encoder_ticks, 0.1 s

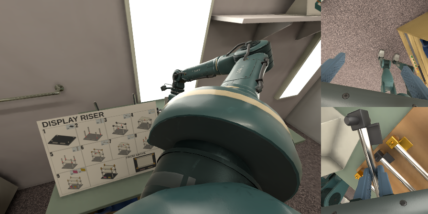R joints 54 108 -86 91 -56 70 -30, 231 -554 116, -1 39 -92, 2 -92 -39, 13. L joints 119 68 -107 107 -77 97 -142, 415 339 300, 0 0 -100, 0 -100 0, 110. Torso joints 482. Base. Head -64 38. Camera 67 -78 572, 34 -71 -62, -90 -44 0
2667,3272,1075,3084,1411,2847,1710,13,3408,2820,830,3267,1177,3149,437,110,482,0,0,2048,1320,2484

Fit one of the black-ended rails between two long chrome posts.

2661,3246,1127,3057,1429,2814,1911,0,3407,2821,830,3267,1177,3149,437,110,482,0,0,2048,1320,2484
